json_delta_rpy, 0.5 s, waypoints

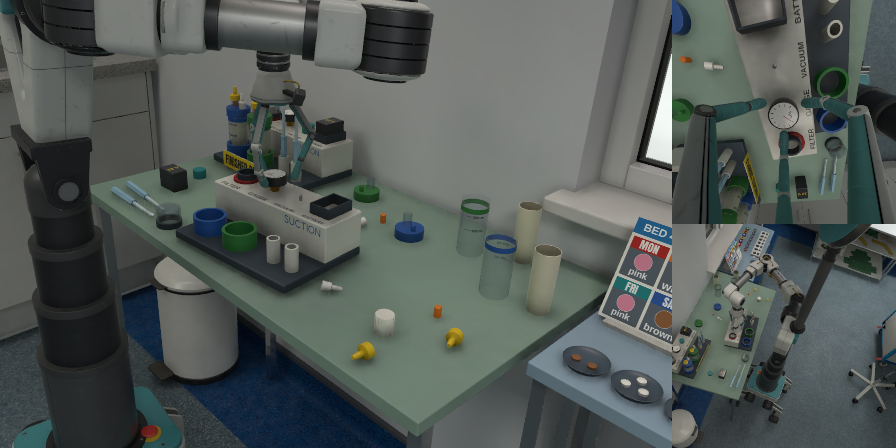R 373 -91 927, 0 1 -100, -87 49 1, 61, tips 0 -37 200, 32 18 199, -32 18 200. Base. Camera -241 -1096 1394, 55 72 -44, 80 -59 3

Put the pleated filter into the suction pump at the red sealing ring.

{"arm": {"position": {"x": -9.6, "y": -99.3, "z": 33.3}, "rotation": {"roll": -0.2, "pitch": -0.1, "yaw": -0.2}, "thumb": {"thumb_x": 0.0, "thumb_y": -0.2, "thumb_z": -0.6}, "index": {"index_x": -0.2, "index_y": -0.6, "index_z": 0.1}, "middle": {"middle_x": 0.0, "middle_y": 0.3, "middle_z": 0.1}}, "base": {"forward": 0.0, "left": 0.1, "turn_left": 0.0}}
